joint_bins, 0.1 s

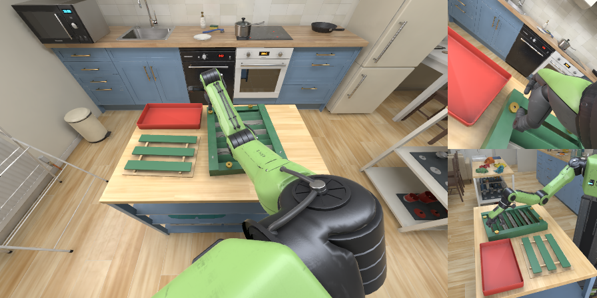R joints 51 18 64 -81 19, 702 -364 103, 0 0 -100, 87 -50 0, 23, tips 17 21 106, 16 73 108, 6 44 74, -10 40 66. Torso joints 686. Base. Head -35 52. Camera 112 -43 585, 51 -35 -79, -57 -82 0

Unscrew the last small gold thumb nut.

126 128 126 132 129 61 128 128 128 128 128 128 128 128 128 128 128 128 128 128 128 128 128 128
